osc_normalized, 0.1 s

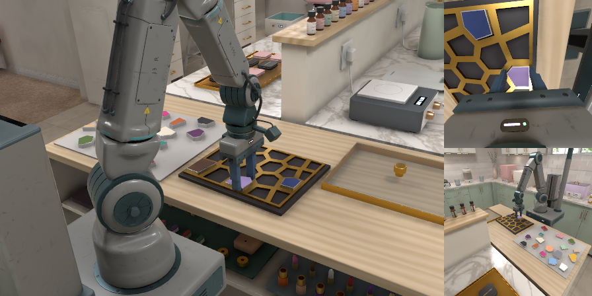R 379 -38 32, 0 -1 -100, -100 4 0, 49. Camera -381 -544 609, 71 53 -47, 57 -82 -5

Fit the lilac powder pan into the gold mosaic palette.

[-0.005, 0.013, 0.046, 0.000, 0.000, 0.000, -0.16]
